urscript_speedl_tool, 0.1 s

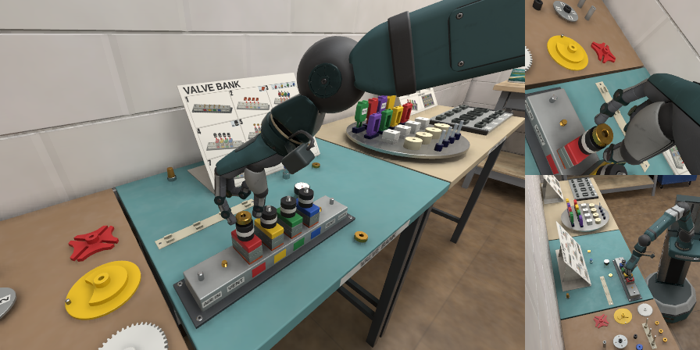R -34 240 317, 0 100 1, -91 0 42, 6, tips 0 32 124, 31 60 125, 7 45 70. Base. Camera 360, -1 47 88, 100 2 0

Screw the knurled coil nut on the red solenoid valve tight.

speedl(in_tool([0.000, 0.000, 0.000, 0.00, 0.00, 0.00]), a=5)
rq_move(255)
set_thumb([0.021, 0.034, 0.000])
set_index([-0.028, -0.031, -0.013])
set_middle([0.000, 0.000, 0.000])
set_base([0.000, 0.000, 0.00])
